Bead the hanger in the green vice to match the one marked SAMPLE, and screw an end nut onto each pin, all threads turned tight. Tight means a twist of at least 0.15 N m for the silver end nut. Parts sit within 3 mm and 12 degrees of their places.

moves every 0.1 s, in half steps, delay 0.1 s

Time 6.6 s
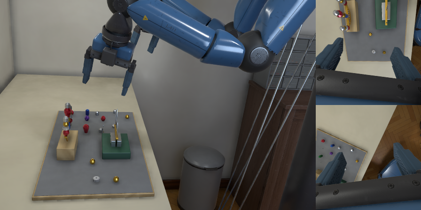C521 R488565576472596504572518567094e575536547 L471565446482596523598520492094e558530432

hold
R503498495510498493500 L507498500500498486500
R508498489527494480500 L517498500503492465500
R508494471530486485500 L523496502508484464500
R504492449523478502500 L525494503513476482500
R506490436515472513500 L529490504517470497500
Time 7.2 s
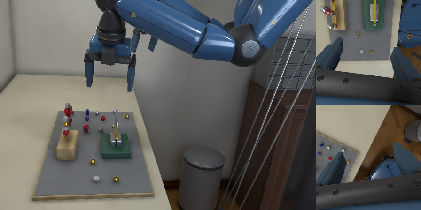C521 R489564571479596519568501574094e574536545 L474565447499597526600501501094e552527431

R510486431513470516500 L534488504519468501500
R511484429512470518500 L535488505518468503500
R506486429511470520500 L531490505517466504500
R504490429508470520500 L527492504518466505500
R502490428508470520500 L527492504517468507500
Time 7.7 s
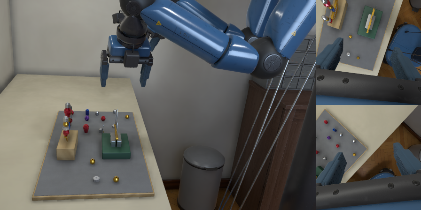C521 R491561552458588521544500590094e588539539 L483562448486591540595500532094e564533429

R503488426508470520500 L527490504516468509500
R506488426505470521500 L527490504516468509500
R506488426504470522500 L528490502516468509500
R506486426504470522500 L529488501515468510500
R507486424502470521500 L526488501514468512500
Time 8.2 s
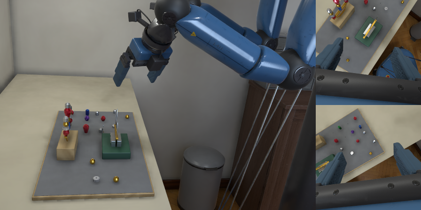C521 R492558531437577512517500598094e602540539 L490559449466582545580500560094e582538429

R505486423499468522500 L524490500514468512500
R506488426499470522500 L524490500514468512500
R508488427498472520500 L527490500512466514500
R507488439497476518500 L527490500511466515500
R504490459498482513500 L528488498508468516500
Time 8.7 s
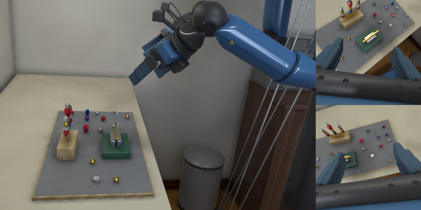C521 R493554511422563492490500600094e610539543 L497556448443571540557500582094e604539431

R503496478498490506500 L527488497508468516500
R501500491499496502500 L524490497508468516500
L521492498505474513500
L514494498503482510500
L508496499501490506500
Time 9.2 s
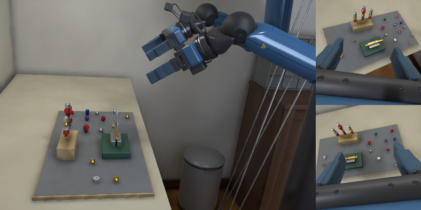C521 R494553506420559487484500599094e612538544 L504554448425560526533500594094e625536430

hold
hold
hold
R500502500 L500504500
R500512500e500514500 L500514500e500514500
R500526500e500530500 L500526500e500530500
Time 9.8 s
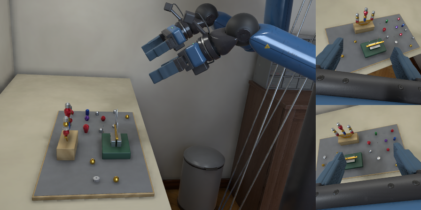C521 R494553506420559487484500599094e612538544 L504554448423559524530500595094e628535429

R500540500e500540500 L500538500e500540500
R498548499e502540501 L500548500e502540501
R500550500e503540502 L500552500e504540501
R500544500e502540501 L500544500e502540501
R500540500e500540500 L500538500e500540500
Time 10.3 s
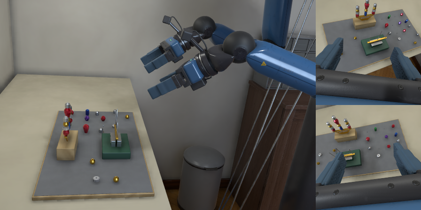C521 R494565506420559487484500599094e613548544 L504565448423559524530500595094e628544429

R500538500e500540500 L500538500e500540500
R500538500e500540500 L500540500e502540501
R500538500e500540500 L500540500e502540501
R500538500e500540500 L500538500e502540501
R500540500e500540500 L500538500e502540501
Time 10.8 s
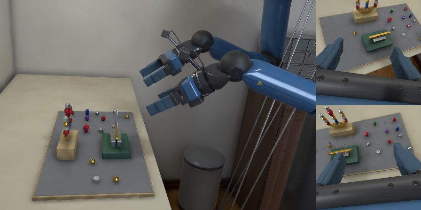C521 R494576506420559487484500599094e613559544 L504576448423559524530500595094e628555429

R500538500e500540500 L500538500e500540500
R500536500e500540500 L500536500e500540500
R500536500e500540500 L500536500e500540500
R500530500e500540500 L500530500e499540502
R500518500e498532499 L500518500e499532502
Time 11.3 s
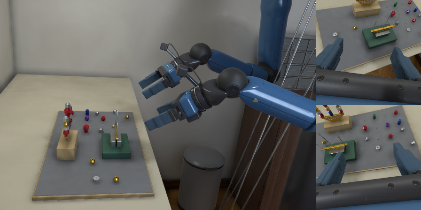C521 R494586506420559487484500599094e612570544 L504587448423559524530500595094e628566429

hold
hold
hold
hold
hold
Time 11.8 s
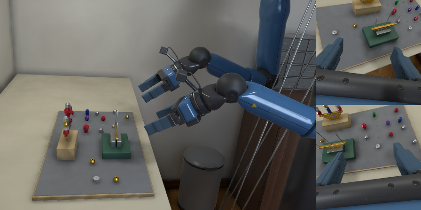C521 R494589506420559487484500599094e612574544 L504589448423559524530500595094e628570429

R488510506499502502460 L492508494500500500460
R471522514499504502460 L479516485502502501460
R447536524500506503460 L460528474502502501460
R425550533500508503500 L442538464499502502500
R416556539499510504500 L434544458499502502460
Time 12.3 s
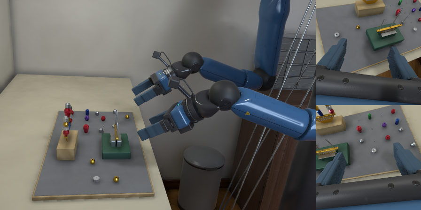C521 R485595510419558489487500599087e609575542 L498593443423558526532500595075e624572431

R415558540499510504460 L431546456502504501461
R416558539501510506462 L432548454
R423552536501510506500 L434546455499502502500
R443540528500508503500 L435544457499502502500
R462526520499504502500 L440542460500502503500
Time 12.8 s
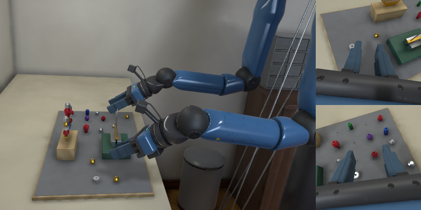C521 R463610520416554496496500600047e593575537 L479606432423557528535500594028e604575432

R481512509 L458530470
L475518480500502500500
L489506492
hold
L502500501
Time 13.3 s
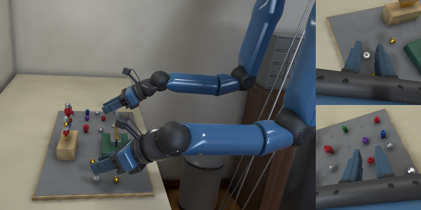C521 R460612522416554497497500600028e588575537 L470612426423556530536500593028e592575429

hold
hold
hold
R493516500
R484534498
R484540498
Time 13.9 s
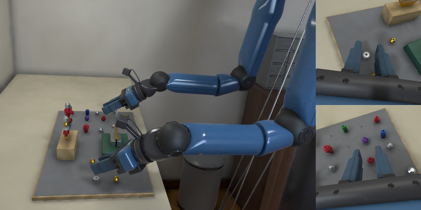C521 R459614522416554497497500600028e587574537 L470612426423556530536500593028e593575429

R490536500500500500472
R496520502
R500508500
hold
hold
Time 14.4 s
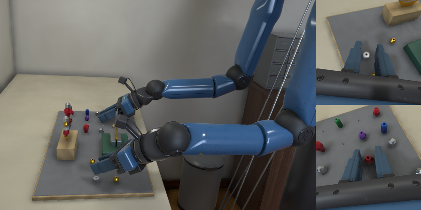C521 R456621522416554497497500600028e584574536 L470612426423556530536500593028e593575429

hold
hold
hold
hold
R502482501
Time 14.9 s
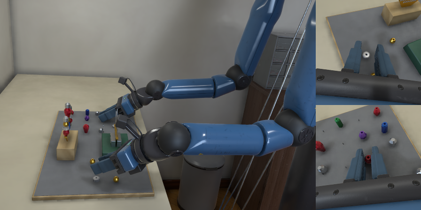C521 R456621522416554497497500600017e584574536 L470612426423556530536500593028e593575429

R505464496
R523452477
R546446456502498501500
R560446439502494501500
R567454430500494500500
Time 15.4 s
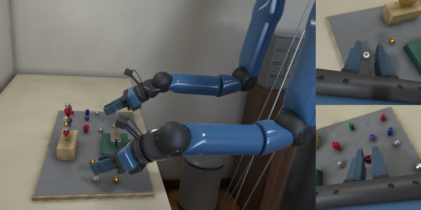C521 R463610515416554496496500600017e589575536 L470613426423556530536500593028e593575429

R566460424498494499500
R562460419500492500500
R552462412500492500500
R543464405500494500500
R530466399500494500500
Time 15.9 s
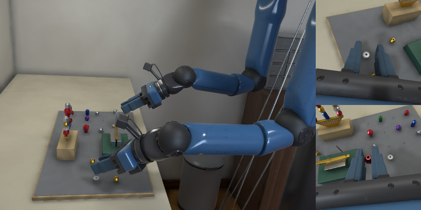C521 R480599493416554491490500599017e598575538 L470612426423556530536500593028e593575429

R521470397498492499500
R512472396498492499500
R508474403500492500500
R505480423
R505488452
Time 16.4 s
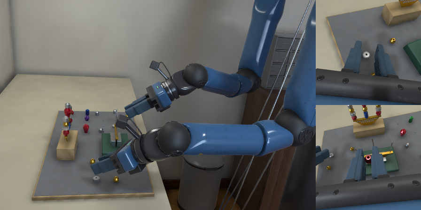C521 R484591467417554486484499599017e590575531 L470612426423556530536500593028e593575429

R503494478
R502498494500498500500
hold
R499500502
hold
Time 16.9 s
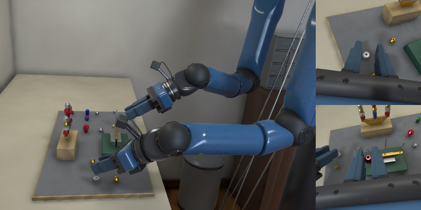C521 R485590462417554486483500598017e588574527 L470612426423556530536500593028e593575429

hold
R479500495 L492516504
R461500490 L485534507
R459500488 L485540507
R467504491 L489536505500498500472
R482508495 L496522502
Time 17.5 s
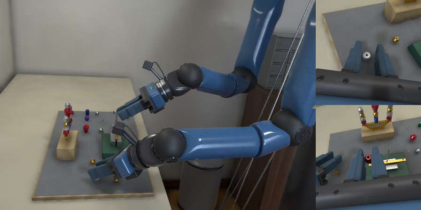C521 R478590460417554486483500599017e584573524 L468618427423556530536500593028e590575429

R494510498
R500514503
R502518501 L500498500
R500534500
R497552500500500500511
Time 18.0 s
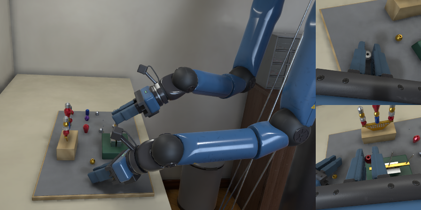C521 R476594460417554486483500598017e582572523 L468621427423556529535500594016e589575429

R499552502
R500542500 L500500500
R502522501
hold
hold
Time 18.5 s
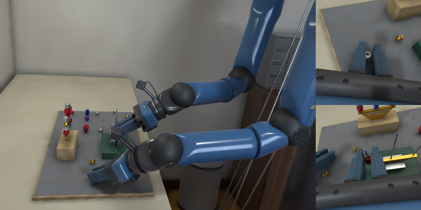C521 R476605460417554486483500598016e583573523 L467621427423556529535500594016e589575429

R500500500
hold
hold
hold
R513492502 L500486500
R526486508 L502470504
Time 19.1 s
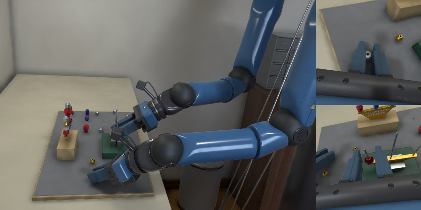C521 R476605460417554486483500598028e583573523 L467621427423556529535500594016e589575429

R537490531500502500500 L512450518500502500500
R541504556500504497500 L522436538
R531520578500506497500 L531436556
R511530591501508498500 L538442568
R489526595501510498500 L538444571
